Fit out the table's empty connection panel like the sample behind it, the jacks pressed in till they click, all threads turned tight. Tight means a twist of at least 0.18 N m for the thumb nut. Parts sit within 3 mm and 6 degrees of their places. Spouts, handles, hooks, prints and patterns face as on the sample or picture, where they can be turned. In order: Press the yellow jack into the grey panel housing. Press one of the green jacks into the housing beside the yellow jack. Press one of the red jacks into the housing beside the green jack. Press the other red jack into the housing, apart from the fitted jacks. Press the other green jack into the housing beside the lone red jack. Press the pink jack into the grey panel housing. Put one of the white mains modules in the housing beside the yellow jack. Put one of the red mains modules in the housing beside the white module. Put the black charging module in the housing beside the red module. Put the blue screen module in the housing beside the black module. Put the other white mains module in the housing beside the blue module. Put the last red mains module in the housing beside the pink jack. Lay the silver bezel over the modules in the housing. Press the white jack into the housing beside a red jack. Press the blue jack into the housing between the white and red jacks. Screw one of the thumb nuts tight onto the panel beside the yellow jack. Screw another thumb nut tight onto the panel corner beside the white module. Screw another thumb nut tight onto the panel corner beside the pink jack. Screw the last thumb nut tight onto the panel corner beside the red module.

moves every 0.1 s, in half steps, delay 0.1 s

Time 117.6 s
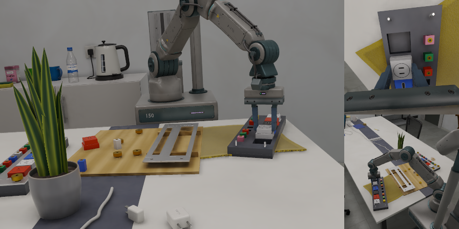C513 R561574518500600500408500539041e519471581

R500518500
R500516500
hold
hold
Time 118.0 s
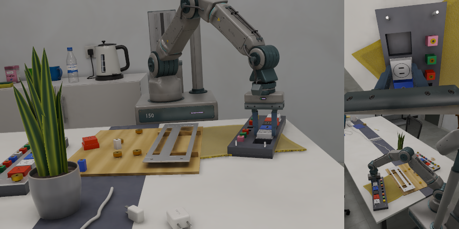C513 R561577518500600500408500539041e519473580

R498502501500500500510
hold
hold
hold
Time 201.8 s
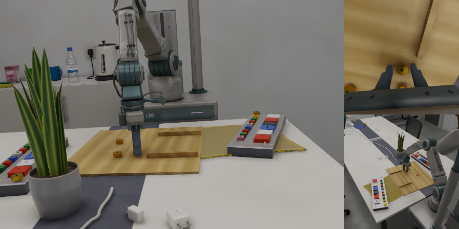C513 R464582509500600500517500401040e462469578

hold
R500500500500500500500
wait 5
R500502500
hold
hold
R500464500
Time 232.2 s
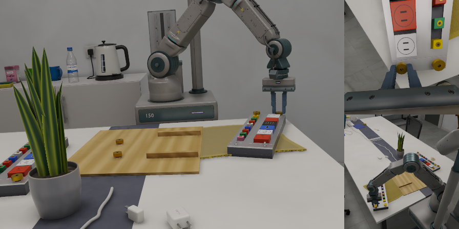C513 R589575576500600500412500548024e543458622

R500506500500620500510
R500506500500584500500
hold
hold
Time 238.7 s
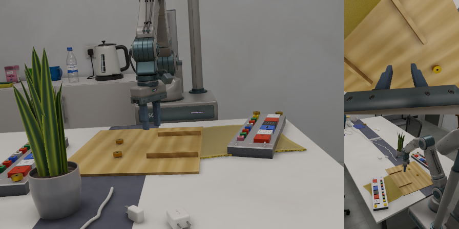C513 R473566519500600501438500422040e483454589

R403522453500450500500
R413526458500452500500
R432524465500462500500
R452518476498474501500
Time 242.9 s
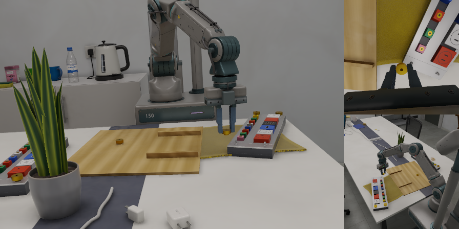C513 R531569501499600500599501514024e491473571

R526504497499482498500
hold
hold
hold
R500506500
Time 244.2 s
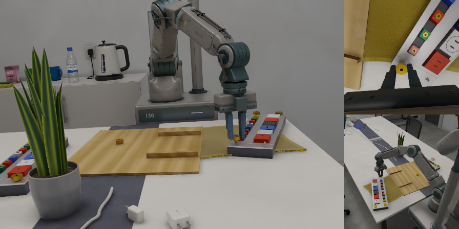C513 R536573500500600500597500525024e494478568

R500518500
hold
hold
R500498500
R500480500
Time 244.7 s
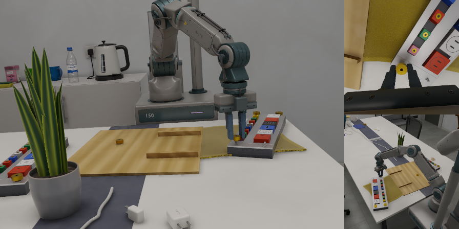C513 R536573500500600500597500525024e494478568

R500476500
R499484502
hold
hold
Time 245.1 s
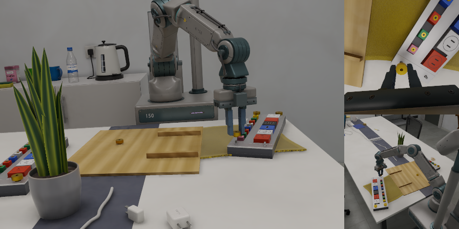C513 R536570500500600500597500525024e494477569

R501504502
R499512502
R499514502
R499512502
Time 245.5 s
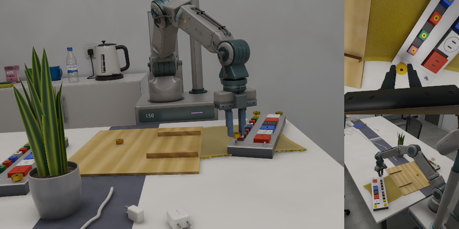C513 R536572501500600500597500525024e494477569

R500510500498500501500
R500512500
hold
hold
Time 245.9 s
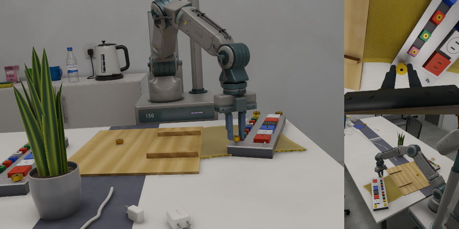C513 R536574501500600499597501525024e494478569

hold
R500506500
R500510500
R500510500
hold
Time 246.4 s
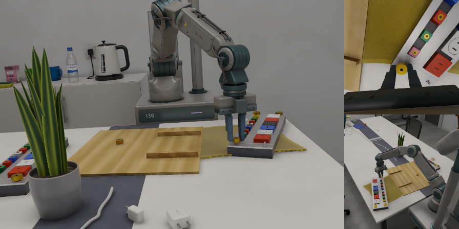C513 R536575501500600499597500525024e494478568

hold
R500502500500544500500
R500502500501590502500
R500502500501616502500
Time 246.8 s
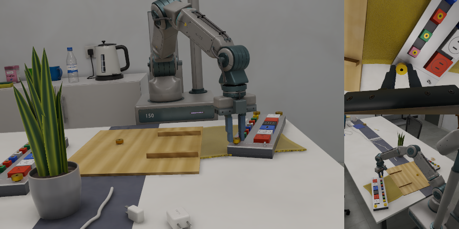C513 R536575501500600500599500516024e495478568

R500502500500618500500
R500502500500618500500
R500502500500618500500
R500502500500618500500
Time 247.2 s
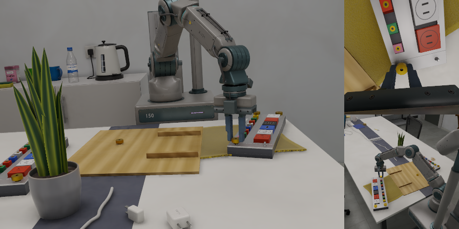C513 R536575501499600500579500439024e501476571

R500502500502618499500e539498512
R500502500502618499500
R500502500500618500500
R500502500500618500500
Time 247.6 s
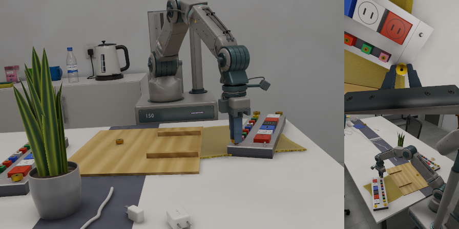C513 R536575501500600500508500400024e508476573

R500502500500618500500
R500502500500616500500
R500502500500616500500
R500502500500618500500
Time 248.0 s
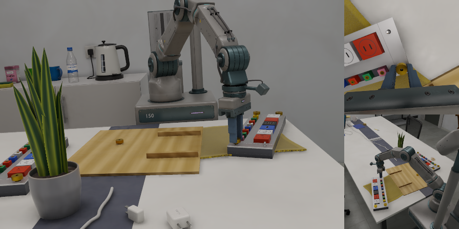C513 R536575501500600500432500426024e514476575

R500502500500618500500
R500502500500618500500
R500502500500618500500
R498502501500618500500
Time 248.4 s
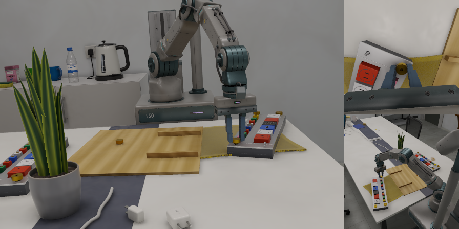C513 R536575501500600500400500500024e520476577

R498502501500616500500
R500502500500616500500e535510513
R500502500500618500500
R500502500500618500500
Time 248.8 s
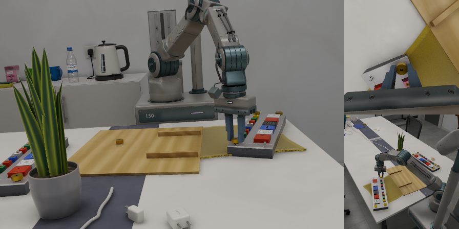C513 R536575501500600500432500573024e526478579

R500502500500618500500
R500502500498618501500
R500502500498618501500
R500502500500616500500e532520512
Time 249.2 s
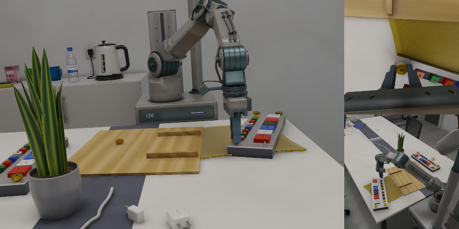C513 R536575501500600500508500600024e532481581

R500502500500616500500
R500502500498618501500
R500502500498610501510
R500502500500572500500
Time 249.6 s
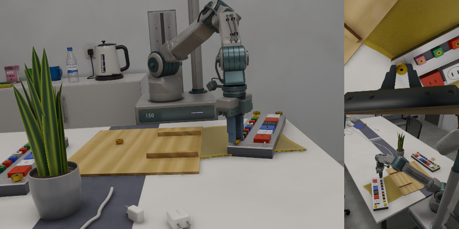C513 R536575501500600500579500562024e538485583

hold
hold
R500500500499492502500
R500498500500454500500
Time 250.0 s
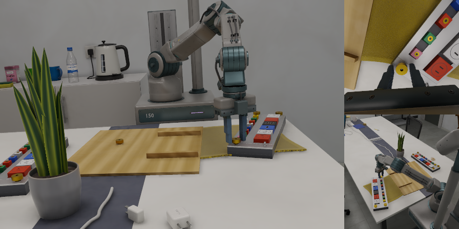C513 R536575501500600500594500534034e540486583

R500498500500412500500
R498498499500388500500e477482494
R498498501500382500500
R500500500500382500500
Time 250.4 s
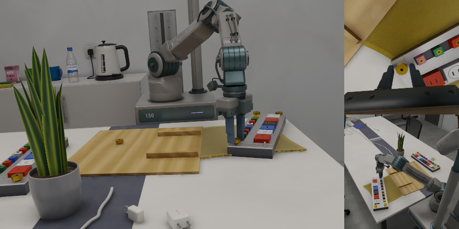C513 R536575501500600499566501575034e537484583

R498498501500382500500
R500500500500382500500
R500500500500384500500
R500500500500384500500
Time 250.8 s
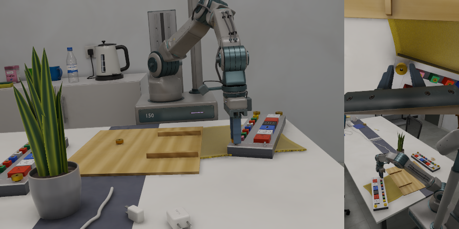C513 R536575501500600499489501599034e531480581

R500500500500382500500e474492491
R500498500500382500500
R500500500500382500500
R500500500500384500500
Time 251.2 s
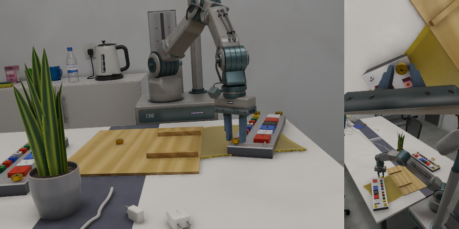C513 R536575501500600499419500559034e525478579

R500500500501384502500
R500498500501382502500
R500500500500382500500
R500500500500382500500
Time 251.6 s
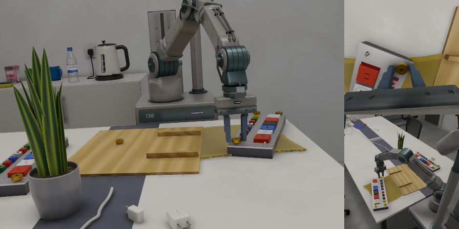C513 R536575501499600500402499481034e519476577

R500500500500384500500
R500500500500384500500
R498500501500382500500
R501500502500382500500e474500491
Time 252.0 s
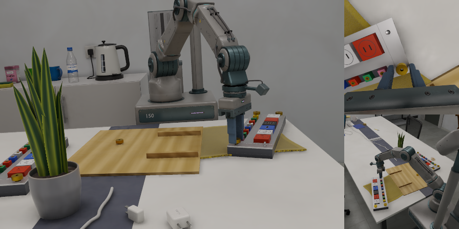C513 R536576501500600500447500415034e512475575

R501498502500382500500
R500500500500384500500
R498500499500384500500
R500500500500384500500
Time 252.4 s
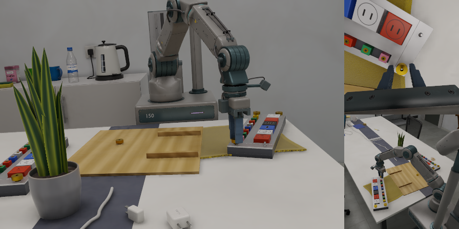C513 R536575501500600500527500404034e506475573

R501500502500382500500
R501500502500382500500
R498500501500382500500
R500500500500382500500
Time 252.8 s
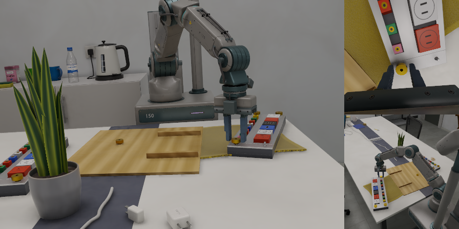C513 R536576501500600500589500455034e499477570

R500500500500390500466
R500500500500430500500
R498500501500472500500
R500500500
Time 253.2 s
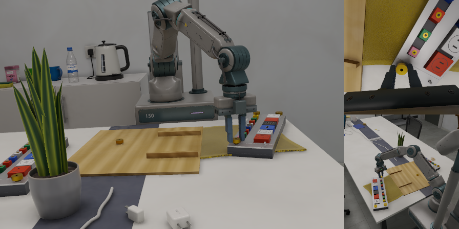C513 R536576501499600500597501524025e494479568

hold
hold
R500500500500546500500
R500500500500592500500e530488510
